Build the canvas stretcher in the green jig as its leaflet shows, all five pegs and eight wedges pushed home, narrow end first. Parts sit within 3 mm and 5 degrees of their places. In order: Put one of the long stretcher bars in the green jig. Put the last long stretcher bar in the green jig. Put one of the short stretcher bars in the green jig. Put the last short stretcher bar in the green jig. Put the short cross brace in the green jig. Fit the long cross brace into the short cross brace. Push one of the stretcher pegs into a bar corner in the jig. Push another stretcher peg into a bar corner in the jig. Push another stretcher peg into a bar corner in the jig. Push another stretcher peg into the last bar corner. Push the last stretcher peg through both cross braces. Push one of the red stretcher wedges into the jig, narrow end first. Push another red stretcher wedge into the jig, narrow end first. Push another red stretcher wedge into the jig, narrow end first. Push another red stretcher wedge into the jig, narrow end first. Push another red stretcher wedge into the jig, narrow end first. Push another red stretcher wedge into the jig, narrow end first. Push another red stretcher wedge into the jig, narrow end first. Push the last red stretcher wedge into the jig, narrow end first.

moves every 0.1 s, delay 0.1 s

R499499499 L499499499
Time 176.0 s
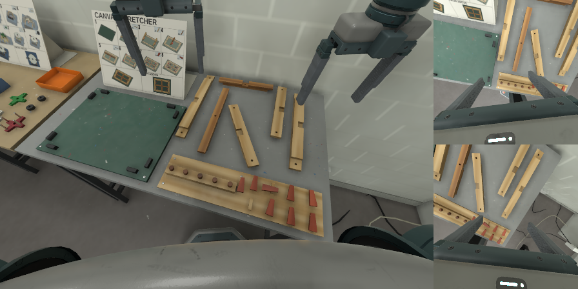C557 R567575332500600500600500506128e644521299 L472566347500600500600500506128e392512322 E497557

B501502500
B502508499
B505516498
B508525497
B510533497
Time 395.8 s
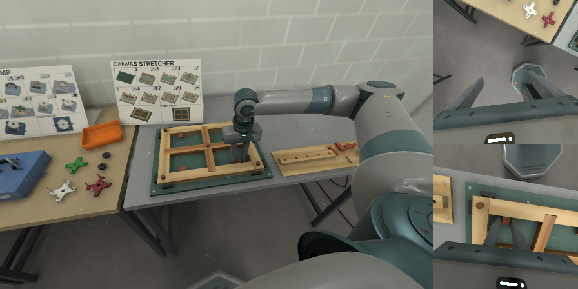C546 R521639362500600500402500482030e606565353 L371569250500600500575500566128e341542182 E475546

R508467501500508500500
R515476502500516499500
R524487503500525499500
R530494504500531499500
R533498505500535500500
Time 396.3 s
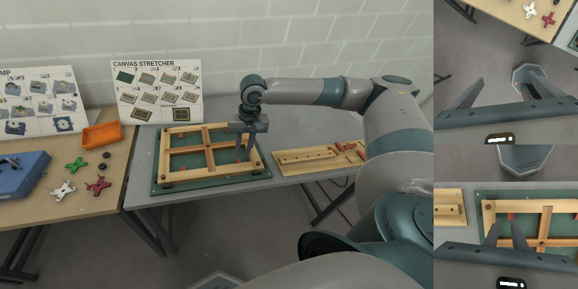C546 R527629363501600500400501503030e609561351 L371569250500600500575500566128e341542182 E475546

R534499505500537500500
R534499505500538499500
R534499505500538499500
R534500505500537499500e523494481
R534500505500537499500
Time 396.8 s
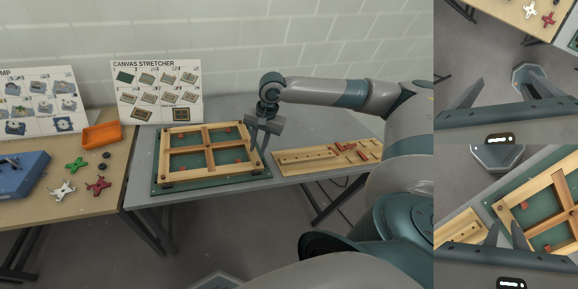C546 R541629365501600499417501555030e621560343 L371569250500600500575500566128e341542182 E475546

R534499505500537499500
R535499505500537499500
R535499505501537499500
R534500505501537499500
R534499505501537499500
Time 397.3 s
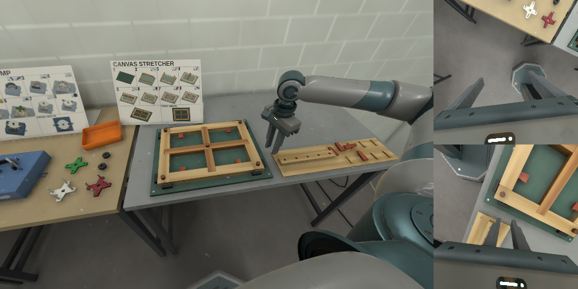C546 R555629368501600499459502591030e631558333 L371569250500600500575500566128e341542182 E475546

R534499505500537499500
R534499505500537499500
R534500504501537498500
R534500504501537498500
R534499505501537498500
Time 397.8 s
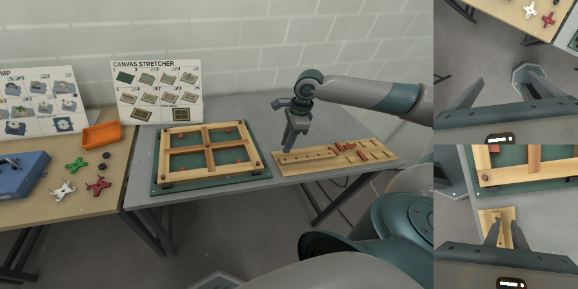C546 R570629370502600499514501599030e638557324 L371569250500600500575500566128e341542182 E475546

R534499505501537499500
R534499505501537499500
R534499505501538499500
R534499505501537499500
R534499505502537498500
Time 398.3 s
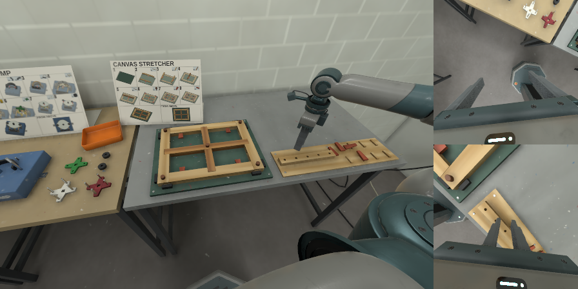C546 R585629373503600498565500576030e644555316 L371569250500600500575500566128e340542182 E475546

R534499505502537498500
R534499505501537498500
R534499505501537499500
R534499505502537499500
R533499505502537498500
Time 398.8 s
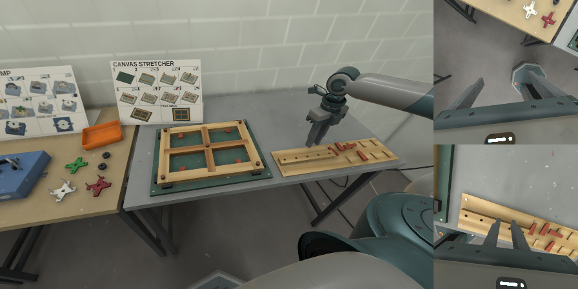C546 R599629375504600498596497529030e647553310 L371569251500600500575500566128e340542182 E475546

R533499505502537498500
R533499505502537498500e505500491
R534499505502537499500e505501491
R534499504502537499500e505501491
R534498504502537499500e504499493
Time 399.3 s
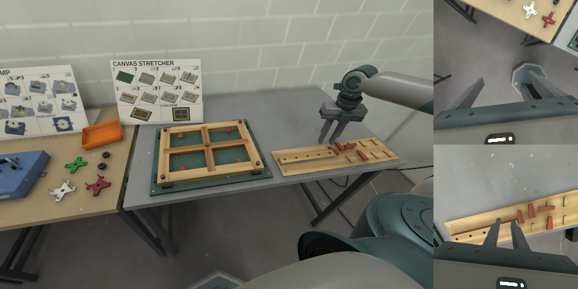C546 R614628378505600498596495474030e650552305 L371569251500600500575500566128e340541182 E475546

R533499504502537498500e503499495
R534499505502537498500e502500496
R534499505502537498500
R534499505502537498500
R534499505502537498500
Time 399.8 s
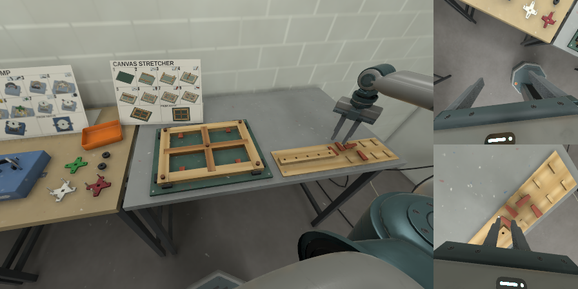C546 R628629381505600497567494426030e651552302 L371569251500600500575500566128e340542182 E475546

R533500505502537498500
R532503504503536498500
R526511503502529498500
R519517502502521498500
R510515501501511499500
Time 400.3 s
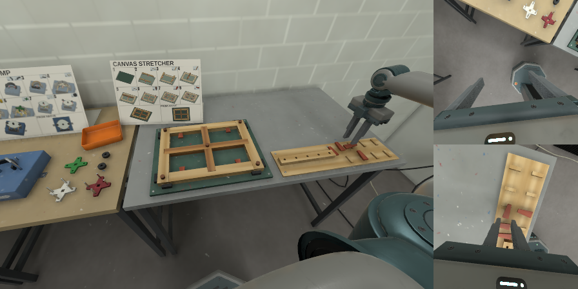C546 R642631383506600497522495403030e651551301 L371569251500600500575500566128e340542182 E475546

hold
hold
hold
hold
hold
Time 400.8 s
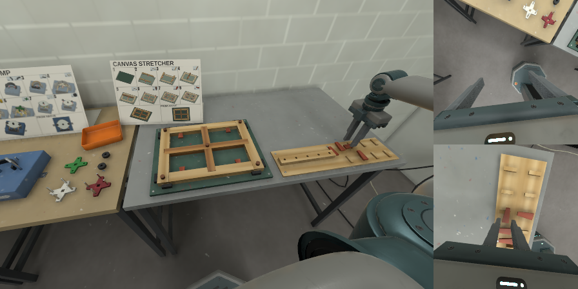C546 R643634383507600497516496401030e651552302 L371569251500600500575500566128e340542182 E475546

hold
hold
R499498499
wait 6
R501501499498502496503
R502504500497503492500
R502508500497503491500
R502510499497502494500
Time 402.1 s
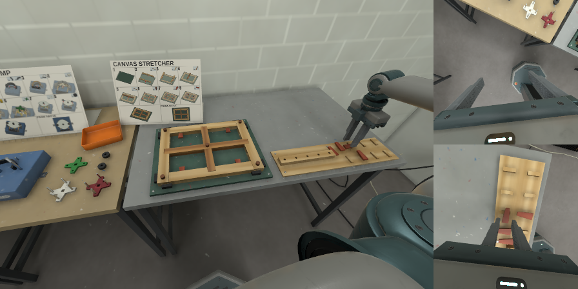C546 R643635383510599495514494401033e650552304 L371569251500600500575500566128e340541182 E475546

R502513498498501497500
R503513497
R502509498
hold
R499501499
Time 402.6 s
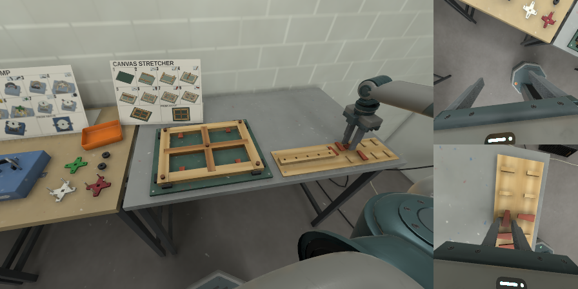C546 R645640383516598492512490401033e649553307 L371569251500600500575500566128e340542182 E475546

R499500499500500500486
hold
hold
hold
R500498499501500500496
hold
